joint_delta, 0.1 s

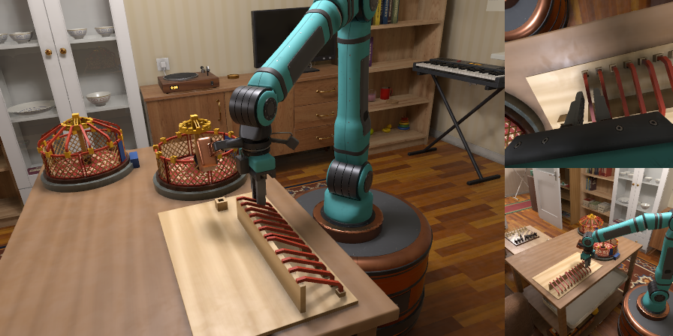R joints 8 -1 116 1 65 33, 618 -71 57, -1 0 -100, 66 75 0, 18. Base. Camera 1317 313 489, -80 -45 -40, -47 88 -6

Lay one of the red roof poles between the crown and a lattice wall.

R499504508500488500500 B500500500
